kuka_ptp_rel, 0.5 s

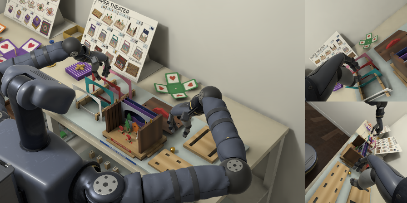R joints 97 51 -91 95 118 -65 -43, 528 -159 994, 0 0 -100, 13 99 0, 28, tips 15 25 125, 24 68 126, 6 68 125, -10 40 66, -22 39 59. L joints 78 55 -67 97 62 -69 33, 633 280 993, 8 0 -100, -99 13 -8, 15, tips 15 -32 124, 24 -62 125, 6 -62 126, -10 -41 65, -22 -39 60. Torso joints 643. Base. Camera -488 -757 2066, 64 45 -62, 57 -82 -1

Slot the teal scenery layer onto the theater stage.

R: PTP_REL {A1 0.01, A2 0.02, A3 -0.01, A4 0.10, A5 -0.04, A6 0.04, A7 0.06}
L: PTP_REL {A1 -4.66, A2 2.31, A3 -2.51, A4 -3.25, A5 -0.66, A6 8.49, A7 -2.77}
L: GRIP(15.3)
L: SET_ring({ring_x 0.0, ring_y 0.1, ring_z 0.9})
